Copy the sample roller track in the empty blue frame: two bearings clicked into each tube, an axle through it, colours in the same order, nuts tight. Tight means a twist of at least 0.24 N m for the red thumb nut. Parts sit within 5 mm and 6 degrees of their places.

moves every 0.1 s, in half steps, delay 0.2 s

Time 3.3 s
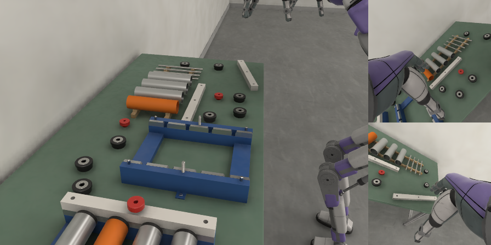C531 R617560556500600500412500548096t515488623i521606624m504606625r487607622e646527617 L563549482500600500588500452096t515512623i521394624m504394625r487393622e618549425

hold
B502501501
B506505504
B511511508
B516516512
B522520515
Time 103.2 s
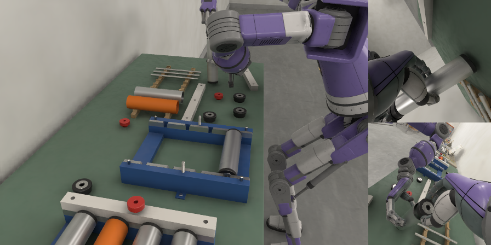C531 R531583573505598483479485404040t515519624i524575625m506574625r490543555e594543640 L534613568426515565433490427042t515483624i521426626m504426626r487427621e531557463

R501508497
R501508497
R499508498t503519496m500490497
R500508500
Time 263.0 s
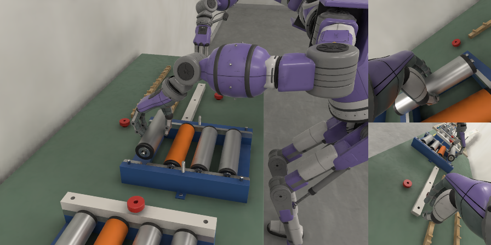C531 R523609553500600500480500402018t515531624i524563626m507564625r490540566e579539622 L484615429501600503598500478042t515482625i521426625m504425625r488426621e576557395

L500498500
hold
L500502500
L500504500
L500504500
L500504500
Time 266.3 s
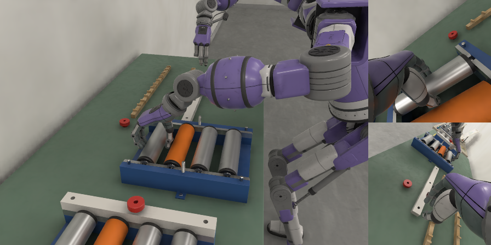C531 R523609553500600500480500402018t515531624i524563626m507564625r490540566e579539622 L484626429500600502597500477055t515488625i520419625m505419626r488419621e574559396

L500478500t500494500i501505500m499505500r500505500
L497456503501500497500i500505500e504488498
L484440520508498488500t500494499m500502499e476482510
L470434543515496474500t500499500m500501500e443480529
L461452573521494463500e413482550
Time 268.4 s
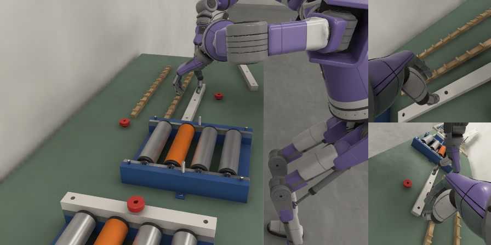C531 R523609553500600500480500402018t515531624i524563626m507564625r490540566e579539622 L510621509505600503598496480044t515483625i521424625m504424626r488424621e540553427

hold
L500500500500500500500
hold
hold
L500510500
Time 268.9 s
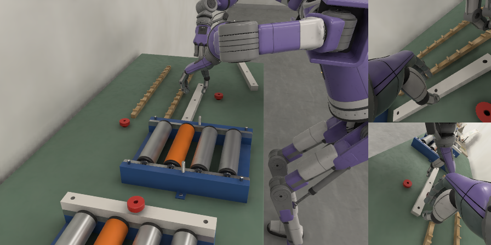C531 R523609553500600500480500402018t515531624i524563626m507563625r490540566e579539622 L514622512500600500598500479044t515483625i521424625m504424626r488424621e536555433

L500520500
L500526500
L500530500
L500530500
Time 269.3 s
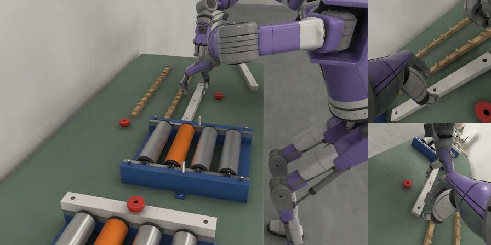C531 R523609553500600500480500402018t515531624i524563626m507564625r490540566e579539622 L514625512500600500598500479044t515483625i521424625m504424626r488424621e536556434

L500528500t500497500i500503500m500504500r500502500
L500520500i500502500m500502500r500504500e498506505
L500516500t500490498i500505499m500503499r500503500
L500508500t500498500i500501500
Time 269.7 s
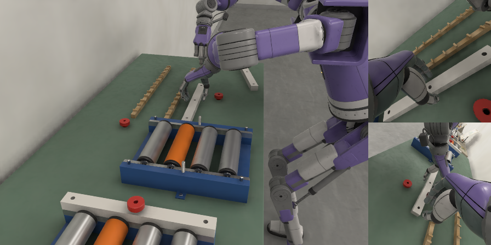C531 R523609553500600500480500402018t515531624i524563626m507564625r490540566e579539622 L514631512500600500598500479042t515482625i521425625m504425626r488424621e536560434

Lt500493499i500504500m500503500
Lt500503501i500500501m500500501
hold
Lt499500500i500502500m500503500r500502500
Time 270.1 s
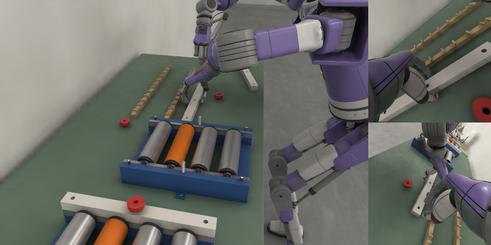C531 R523609553500600500480500402018t515531624i524563626m507563625r490540566e579539622 L514633512500600500598500479033t515476624i521428625m504428625r488427621e536561435

Lt500495500i500506500m500506500r500504500
Li500506500r500504500
Lt500496500i500506500m500506500r500504500
Lt500496499i500503499m500502499r500508500
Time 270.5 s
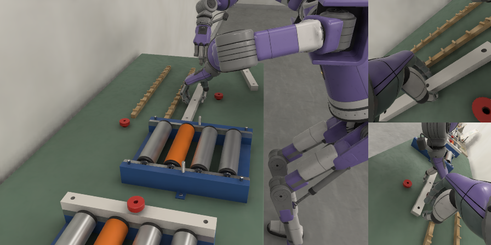C531 R523609553500600500480500402018t515531624i524563626m507564625r490540566e579539622 L514633512500600500598500479028t515475624i521432626m504432626r488430621e536561435

Lt501488497i500506498m501503498
Lt502481495i500509497m501504498r500502500
Lt502480494i500509497r500503499
Lt501480494i500510497m500505498
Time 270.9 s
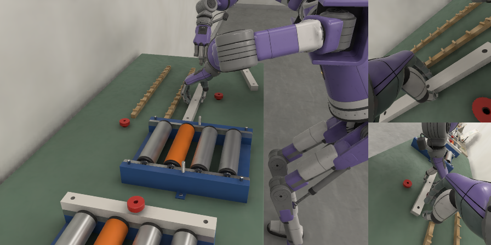C531 R523609553500600500480500402018t515531624i524563626m507564625r490540566e579539622 L514633512500600500598500479026t515475625i521434625m504434625r487434622e536561435

Lm500506498
Li499511497
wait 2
Rt500498501i500502501
Rt499490502i500513502m500507502r500499505
Rt499475502i499528502m499521503r499500525
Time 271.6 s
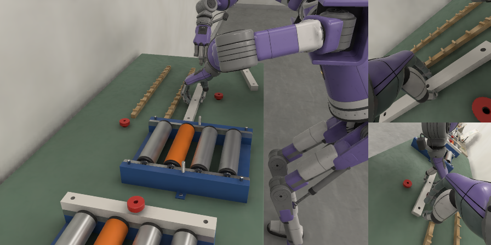C531 R523609553500600500480500402018t515531624i524563626m507564625r490540566e579539622 L514633512500600500598500479025t516474624i520434625m504434625r487434622e536561435

Rt500465499i498535498m498529502r498527550
Rt501468497i497527497m497529500r497555549
Ri498515496m498523497r498563527
Rr500535506
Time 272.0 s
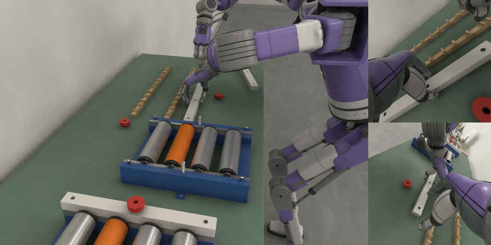C531 R523609553500600500480500402085t515496625i522599626m505593628r488564617e579539622 L514633512500600500598500479025t516474624i520434625m504434625r487434622e536561435

Rr500517498
Ri500501500r500507498
R509500505500494500500t500505501i500490501m500494500r500498499 L499488498
R521500513500480500500t500510501i500484501m500488500r500489500 L498466496
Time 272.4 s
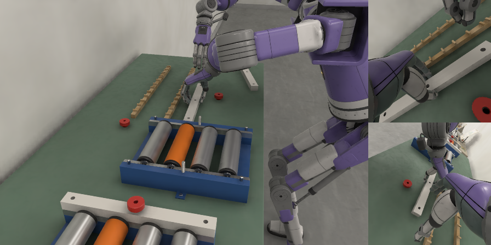C531 R523609553500600500480500402096t515488623i521606624m504606625r488604622e579539622 L514633512500600500598500479025t516474624i520434625m504434625r487434622e536561435

R533502523500466500500t500515501i500486501m500487501r500488500 L496440484500494500500
R543502530500456500500t500513500i500488500m500487500r500489500 L493422464500484500500e516456467
R551504533499448498500t500512500i500487500m500488500r500489500 L490416439500476500500e528450449
R553506534501446497500t500512500i500489500m500488500r500489500 L488418420500470500500e538456445
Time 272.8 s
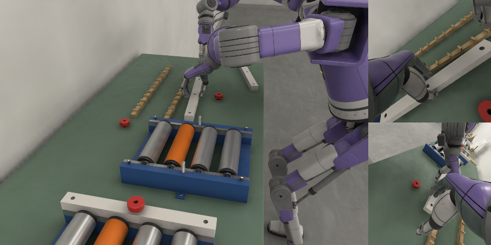C531 R528609557499600500498500400076t515501625i521590625m504593626r488593622e581541624 L513624510500600500598500482025t516473624i520434625m504434625r487434622e537557432

R553508534502446499500t500512500i500495500m500489500r500488500 L486424410500466500500t499481494i500511497m500505498r501504499e543466438
R554508536500444500500t500504500i500496500m500495500r500495500 L485428402499462498500e552474437
R554510536501444497500t500503500i500498500m500496500r500496500 L485438398499460498500e553482441
R555512538501444497500t499500500m500499500 L486446391498458501500e557490444
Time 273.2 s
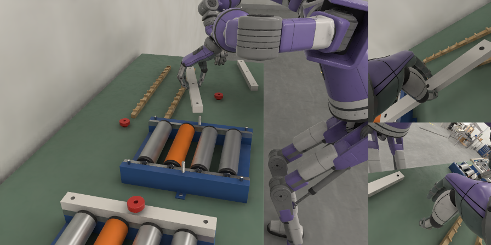C531 R541611565499600500543500410047t515516625i521578625m504578625r488578622e585545627 L510605489500600501600500509025t516473624i520434625m504434625r488435622e547547417

R552514537502446499500t500506499i500496499m500497499 L486456391498458501500e555494451
R554516536502444499500t500501500i500499500m500499500 L489464385497456499500e556500453
R554516536502444499500t500505500i500497500m500498500 L488472384498454501500
R554518536501446497500t500499500i500502500m500500501 L489484381500452500500
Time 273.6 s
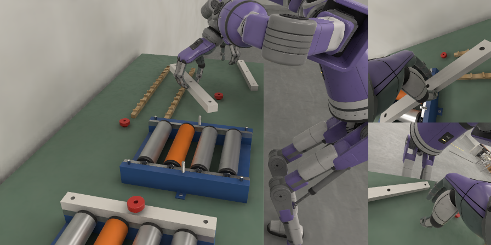C531 R552613573499600500573500431042t515518624i521574625m504576625r488577622e587546629 L507596468500600501593500536025t516473624i521434625m504434625r488435622e557546408

R554520536501444497500 L490496378499452498500
R552522537502446499500t500498500i500502500m500501500e515502505 L491502380497454499500
R549522534500450500500 L491510380498452501500
R545518529500454500500 L491518382498452501500
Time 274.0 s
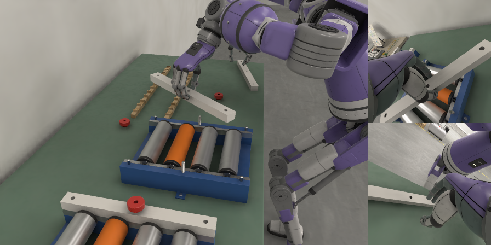C531 R564617580500600500594500467042t515518624i521575625m504575626r488577622e590548630 L505593442500600501575499566025t516473624i521434625m504434625r488435622e568549399

R536516524502462499500 L493526386498456501500
R527514519502472499500 L493532386498456501500
R518508512502482499500 L494536394498458501500
L496538408498464501500
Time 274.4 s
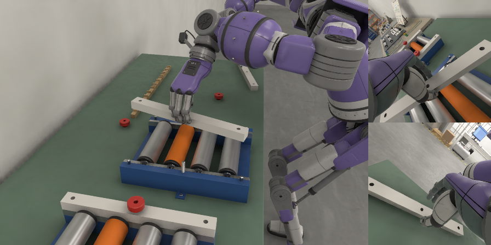C531 R574622587500600500600500501043t515518624i521576625m504576625r488577622e594549633 L503599413500600501544499590025t516473624i521434625m504434625r488435622e578554394

L498540427498470501500
L498540449498480501500t498481495i500511497m500504499
L499530472498488501500
L500512489
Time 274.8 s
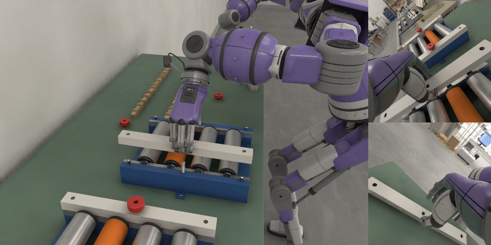C531 R575622587500600500600500504043t515518624i521576625m504576625r488577622e594549633 L503607398500600500524500597025t516473624i521434625m504434625r488435622e579555394

hold
hold
hold
L498500501499502498500
L498502501501504497500
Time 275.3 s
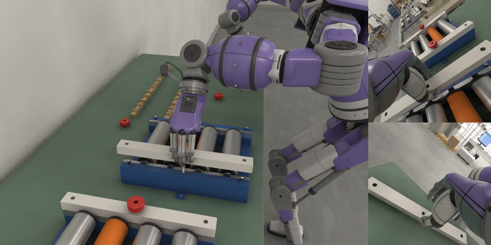C531 R575622587500600501600500504043t515518624i521576625m504576625r488577622e594549633 L502609396500600500520500598025t515474624i521434625m504433626r488434622e579556394

L498504501501504497500
L500502500499504498500
L500504500
L500506500
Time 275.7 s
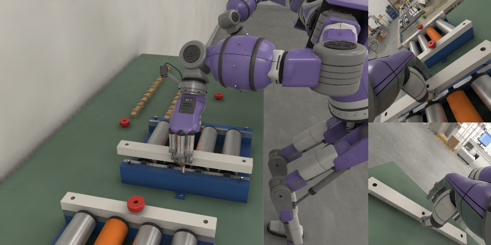C531 R575622587500600501600500504043t515518624i521576625m504576625r488577622e594549633 L502610396501600500522500597025t515474624i521434625m504433626r488434622e578556394

L500506500
L500508500
L500510500
L500512500
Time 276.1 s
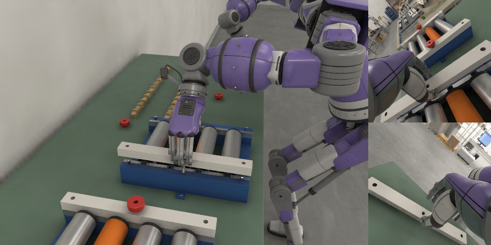C531 R575622587500600501600500504043t515518624i521576625m504576625r488577622e594549633 L502611396501600500524500597025t515474624i521434625m504433626r488434622e578556394

L500514500
L500514500
hold
hold
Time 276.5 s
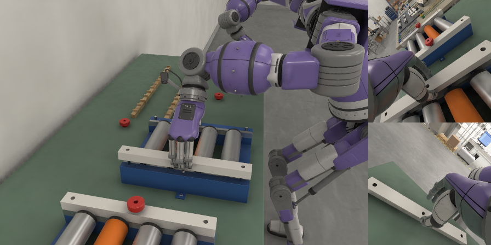C531 R575622587500600501600500504043t515518624i521576625m504576625r488577622e594549633 L502615396502600500524500597025t515474624i521434625m504433626r488434622e578556394

Li500510498r500505498
hold
L500500500
L500500500501500497500
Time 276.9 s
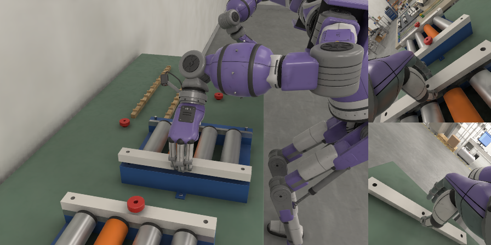C531 R575622587500600501600500504043t515518624i521576625m504576625r488577622e594549633 L502615396501600500524500597025t515474624i521434625m504433626r488434622e578557394

L500500500
L499502503500500500500
L501504502
L500506500
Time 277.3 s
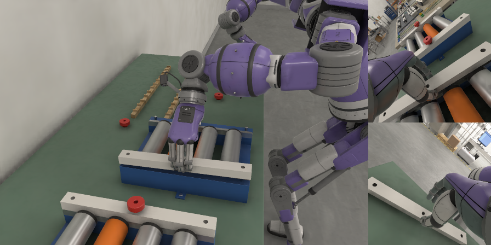C531 R575622587500600501600500504043t515518624i521576625m504576625r488577622e594549633 L502616396503600500524499597025t515474624i521434626m504433626r487435621e578557394

L500506500
L500508500
L500510500
L500508500
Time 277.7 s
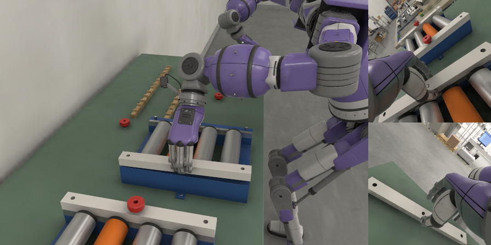C531 R575622587500600501600500504043t515518624i521576625m504576625r488577622e594549633 L502617396502600500524500597025t515474624i521434626m504433626r487434621e577557394

L500506500
hold
hold
R500510500 L500502500t500485496i500508498m500503499r501503499
